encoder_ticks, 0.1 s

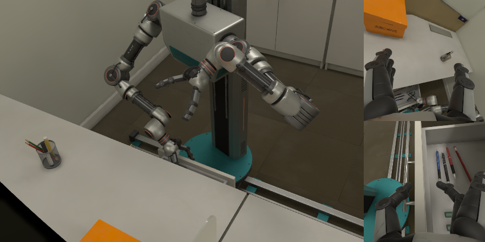R joints 47 16 -108 100 57 -27 70, 309 147 73, -23 70 -67, 95 31 0, 52, tips 0 -36 145, 23 100 131, 0 33 147, -23 100 131. L joints 57 77 -11 133 -100 82 -24, 471 320 658, 83 -21 -51, 4 -90 43, 126, tips 0 76 145, 23 -74 147, 0 -74 147, -23 -74 147. Torso joints 591. Base. Camera 1110 1224 1563, -44 -60 -67, -75 65 -8
2578,2225,819,3188,2691,1739,2847,52,0,-36,145,23,100,131,0,33,147,-23,100,131,2700,2920,1918,3558,913,2978,1778,126,0,76,145,23,-74,147,0,-74,147,-23,-74,147,591,0,0,2048

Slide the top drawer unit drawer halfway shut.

2587,2241,831,3232,2670,1711,2884,76,0,-49,145,23,103,129,0,47,147,-23,103,129,2697,2921,1919,3559,912,2976,1779,126,0,76,145,23,-74,147,0,-74,147,-23,-74,147,592,0,0,2048
